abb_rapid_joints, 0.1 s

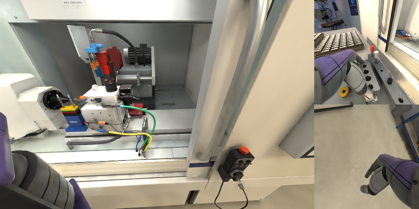R joints -26 11 12 86 -5 -51 33, 60 -372 640, -48 4 -88, 68 -62 -39, 13, tips 14 27 125, 15 67 125, 6 43 74, -10 40 66. L joints 101 117 121 70 -50 -67 -73, -392 615 976, 36 30 -88, 61 -79 -2, 63, tips 15 5 124, 15 -103 125, 7 -43 74, -10 -40 66. Torso joints 539. Base. Head 37 31. Camera 76 54 1456, 68 52 -52, 60 -80 0
T_ROB_R: MoveAbsJ [-25.9,11.0,12.2,85.9,-5.3,-51.4,33.2], vmax, fine, tool0;
T_ROB_R: g_MoveTo 13.1;
T_ROB_R: Set_thumb [14.4,27.0,124.6];
T_ROB_R: Set_index [15.1,66.7,125.4];
T_ROB_R: Set_middle [6.2,43.5,74.2];
T_ROB_R: Set_ring [-9.8,40.2,65.6];
T_ROB_L: MoveAbsJ [100.6,117.3,121.1,70.4,-49.7,-67.2,-73.0], vmax, fine, tool0;
T_ROB_L: g_MoveTo 63.3;
T_ROB_L: Set_thumb [15.0,5.4,124.1];
T_ROB_L: Set_index [15.0,-102.6,124.7];
T_ROB_L: Set_middle [6.6,-43.3,73.9];
T_ROB_L: Set_ring [-9.9,-40.5,65.7];
Set_torso [538.5];
Set_base [0.0,0.0,0.0];
Set_head [37.2,31.4];

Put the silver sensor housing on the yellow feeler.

T_ROB_R: g_MoveTo 12.8;
T_ROB_R: Set_thumb [14.5,27.5,124.1];
T_ROB_R: Set_index [14.9,65.8,124.9];
T_ROB_R: Set_middle [6.3,43.2,74.0];
T_ROB_R: Set_ring [-9.8,40.2,65.7];
T_ROB_L: MoveAbsJ [100.6,117.4,121.1,70.4,-49.7,-67.2,-73.0], vmax, fine, tool0;
T_ROB_L: g_MoveTo 46.8;
T_ROB_L: Set_thumb [15.0,-4.8,125.6];
T_ROB_L: Set_index [15.0,-92.1,126.8];
T_ROB_L: Set_middle [6.5,-43.7,73.3];
T_ROB_L: Set_ring [-9.9,-40.5,65.8];
Set_base [0.2,0.0,0.0];
